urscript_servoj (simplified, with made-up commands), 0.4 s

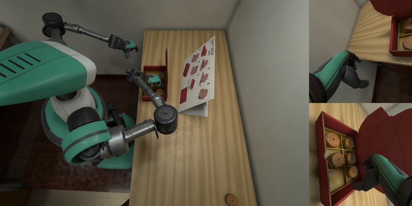R joints 96 12 -107 108 45 -91 81, 443 29 868, 8 -36 -93, 97 24 -1, 39, tips 15 8 125, 15 80 125, 6 43 73, -10 40 64, -21 39 58. L joints 93 89 -102 133 41 -69 65, 423 344 887, -3 16 -99, -98 -20 0, 45, tips 15 -6 124, 15 -87 126, 6 -43 74, -9 -40 66, -22 -39 60. Torso joints 243. Base. Camera 220 -411 1758, 17 36 -92, 88 -48 -3
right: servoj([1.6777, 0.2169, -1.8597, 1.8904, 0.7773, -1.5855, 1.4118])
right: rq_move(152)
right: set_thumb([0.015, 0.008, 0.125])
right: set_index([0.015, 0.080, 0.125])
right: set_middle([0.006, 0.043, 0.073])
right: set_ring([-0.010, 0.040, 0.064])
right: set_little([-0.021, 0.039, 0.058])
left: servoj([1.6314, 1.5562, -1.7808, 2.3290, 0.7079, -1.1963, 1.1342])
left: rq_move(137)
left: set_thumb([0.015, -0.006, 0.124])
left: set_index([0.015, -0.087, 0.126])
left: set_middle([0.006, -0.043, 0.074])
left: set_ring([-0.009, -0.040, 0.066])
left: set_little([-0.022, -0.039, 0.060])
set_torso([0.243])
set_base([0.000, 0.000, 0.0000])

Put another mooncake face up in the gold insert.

right: servoj([1.6136, 0.3737, -1.7495, 1.9572, 0.8504, -1.4181, 1.4218])
right: rq_move(207)
right: set_thumb([0.015, 0.024, 0.125])
right: set_index([0.015, 0.069, 0.125])
right: set_middle([0.006, 0.044, 0.075])
right: set_ring([-0.010, 0.040, 0.066])
right: set_little([-0.021, 0.039, 0.060])
left: set_thumb([0.015, -0.006, 0.125])
left: set_index([0.015, -0.088, 0.126])
left: set_little([-0.021, -0.039, 0.060])
set_base([0.000, 0.000, 0.0002])
